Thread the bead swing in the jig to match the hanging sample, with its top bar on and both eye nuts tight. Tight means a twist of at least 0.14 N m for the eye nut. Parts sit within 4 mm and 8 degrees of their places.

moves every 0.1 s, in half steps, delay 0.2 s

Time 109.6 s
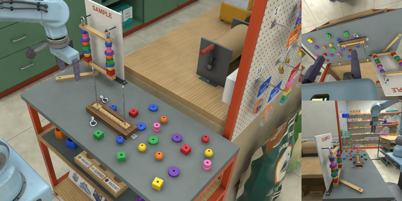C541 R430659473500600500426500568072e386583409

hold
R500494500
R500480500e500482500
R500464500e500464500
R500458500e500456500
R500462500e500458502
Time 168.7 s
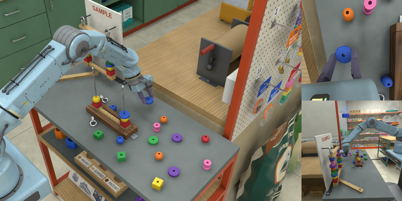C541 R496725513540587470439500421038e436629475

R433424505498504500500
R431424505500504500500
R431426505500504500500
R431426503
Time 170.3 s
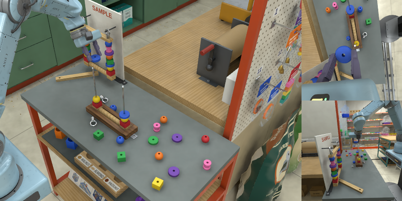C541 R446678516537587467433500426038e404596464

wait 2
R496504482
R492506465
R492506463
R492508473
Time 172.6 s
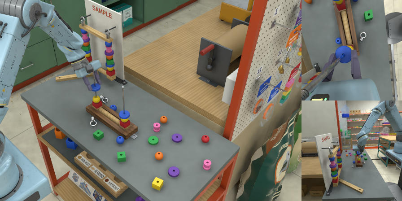C541 R444713508537587466432500426038e409607474

R500524500500500500516
R500510500
hold
hold
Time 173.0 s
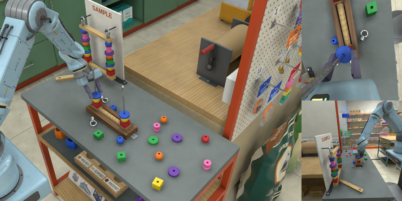C541 R444719508537587466432500426046e410611477

hold
hold
R492478502
R482456504
R479446507
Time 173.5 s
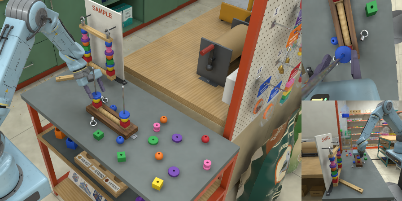C541 R444719508537587466432500426054e409610476

R479452505500498500488
R469472490
R459494470500496500500e487476480
R458514448500492500500e485478481
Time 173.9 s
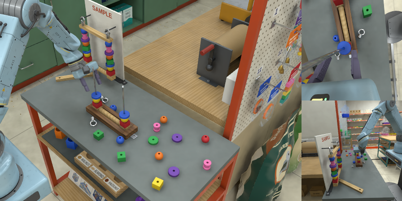C541 R439708509537587467433500426052e405604472

R465528428498488498500e480480486
R480538418497490497500e484490493
R500546416497494497500
R526546416500500500500
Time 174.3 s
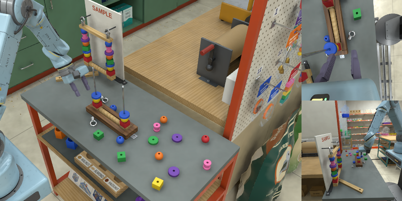C541 R431712496540586468438500421042e402600469

R544542421502504502500
R557536432503506503500
R559530450
R549530464
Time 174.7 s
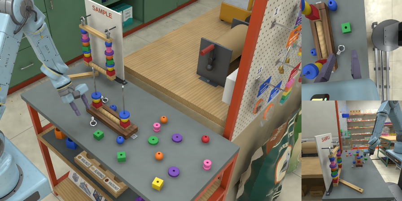C541 R437722479540586469438500422042e407601469

R534532478500500500500
R518524490
R507512496
R502504500
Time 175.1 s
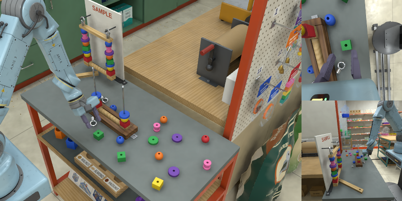C541 R447728472539587468437500423042e412606471

R500502500
hold
hold
hold
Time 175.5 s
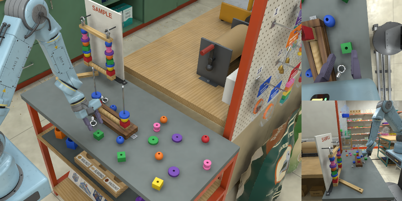C541 R447729472539587468437500422042e412606472

R503516497
R507532492
R510542490
R512542489
R509534494
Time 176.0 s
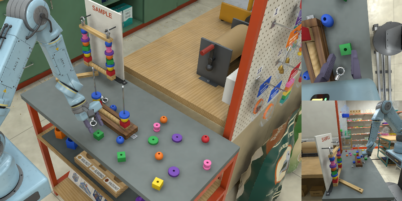C541 R448734471539587468437500422042e413611476

R508520498
R504508499
hold
hold
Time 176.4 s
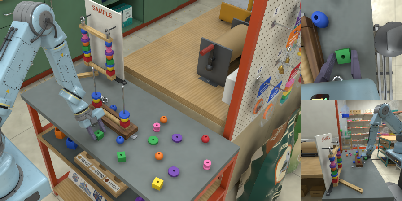C541 R450740469539587468437500423042e414616480

hold
R500500500500500500460
R500500500500500500460
R500500500500500500461
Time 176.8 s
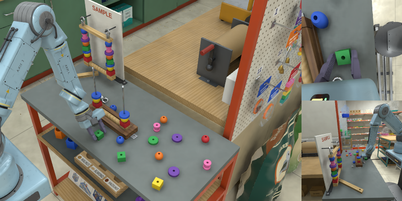C541 R450740469539587468437500422039e414616480

hold
hold
hold
R500488502
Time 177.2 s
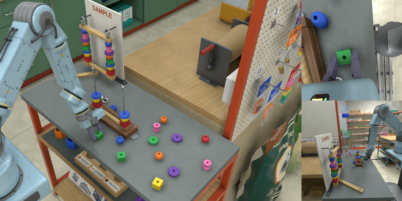C541 R450740469539587468437500422029e414616480

R500464502
R498436502
R499412504
R499400506500502500500
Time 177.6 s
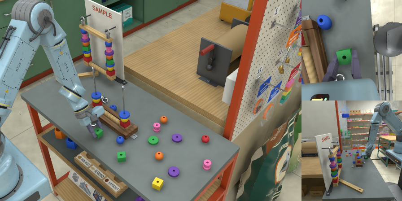C541 R450733470539587469437500422028e413609474

R500398508
R500396510498502500500
R498396511
R499398513500502500500
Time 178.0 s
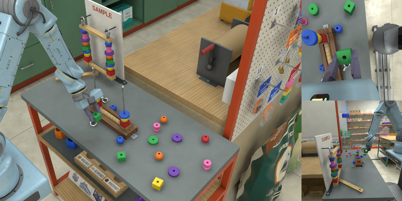C541 R450710472539587468436500423028e410593457

R500398518500504500500
R497400525
R496406536
R495420550500502500500
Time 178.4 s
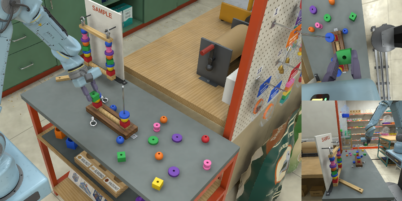C541 R450688476538587468435500424028e404584443

R494444565
R494468581
R492488594498502500500
R491500598
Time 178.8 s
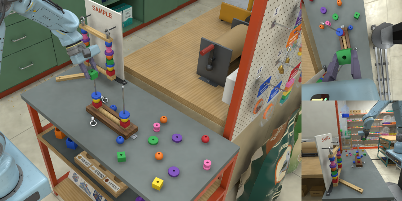C541 R448675489537587467434500425028e402584445

R491506596500502500500
R492510582
R494516563
R497514540
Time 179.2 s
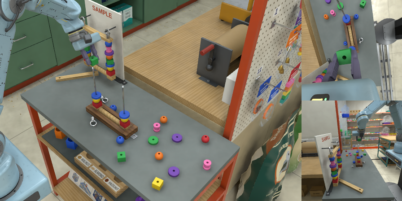C541 R446676510537587466433499426028e404593459

R498508521
R500504508
hold
hold
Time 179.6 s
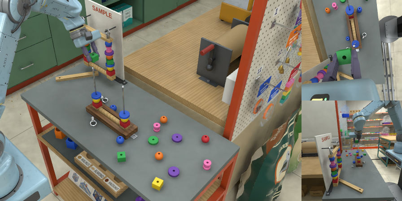C541 R446678515537587466433500426028e405596464

hold
R500500500
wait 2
R498502482
R499506467
R498506466
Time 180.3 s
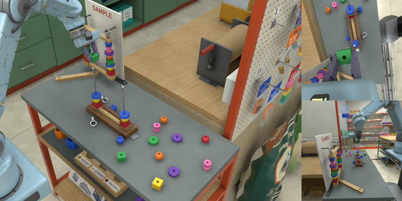C541 R445678514537587466433500426028e404595463

R498508474
R499508486
R501510496
R500514500
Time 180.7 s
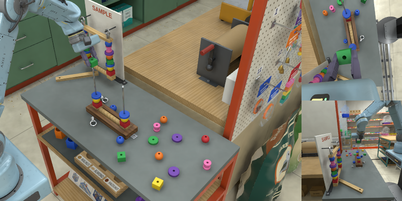C541 R445680508537587466433500426028e404593459

R500514500
R500508500
hold
hold
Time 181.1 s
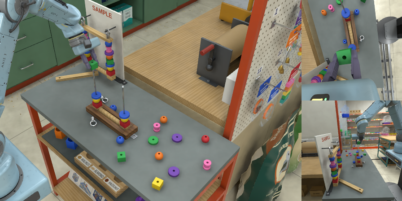C541 R445682508537587466433500426028e405594460

hold
R500520500
R500542500
R500564500
R500578500
